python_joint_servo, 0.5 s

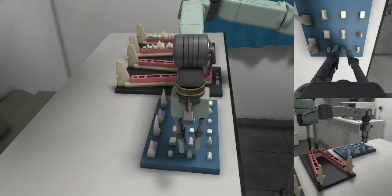R joints -2 105 -94 89 -75 87 3, 607 408 69, 0 0 -100, -100 4 0, 22. Torso joints 617. Camera 599 960 538, 16 -84 -52, -99 -15 -7
arm.servo_j([-0.040, 1.827, -1.633, 1.548, -1.313, 1.520, 0.046])
arm.gripper.move(0.022)
torso.move(0.617)

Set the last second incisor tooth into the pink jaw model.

arm.servo_j([-0.040, 1.797, -1.663, 1.561, -1.344, 1.485, 0.054])
